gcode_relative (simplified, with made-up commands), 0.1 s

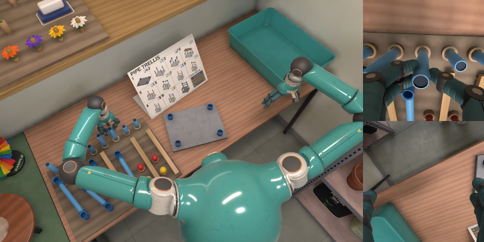R 375 -342 1099, 0 0 -100, 0 100 0, 126, tips 0 -75 146, 12 74 147, -12 74 147. L 459 453 950, 0 0 -100, 40 -92 0, 12, tips 0 14 144, 12 -14 145, -12 -15 146. Base. Camera -183 181 2093, 48 -6 -88, -17 -98 -3

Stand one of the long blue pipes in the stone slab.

T2 G91 G1 X0.1 Y-0.7 Z5.9 A0.0 B0.0 C0.0 S0.2
